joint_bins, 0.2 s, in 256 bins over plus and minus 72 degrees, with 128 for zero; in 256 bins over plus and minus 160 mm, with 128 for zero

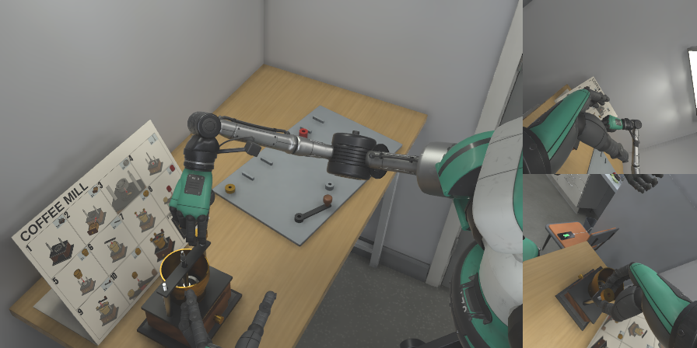R joints 66 37 -31 72 85 -95 -59, 579 -230 211, 4 1 -100, 16 99 1, 21, tips 15 29 124, 24 65 125, 6 65 125, -10 42 56, -22 42 51. L joints 27 23 -5 121 79 -51 71, 499 56 396, -4 -98 17, -99 6 12, 96, tips 15 12 123, 21 -106 124, 4 -106 125, -13 -107 122, -28 -104 102. Torso joints 249. Base. Camera 448 534 1096, 1 -73 -69, -100 -1 0

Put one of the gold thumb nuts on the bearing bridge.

128 128 128 128 128 128 128 17 128 128 128 128 128 128 128 128 128 128 128 128 128 128 128 128 128 128 128 128 128 128 255 128 128 128 128 128 128 128 128 128 128 128 128 128 128 128 128 128 128 128
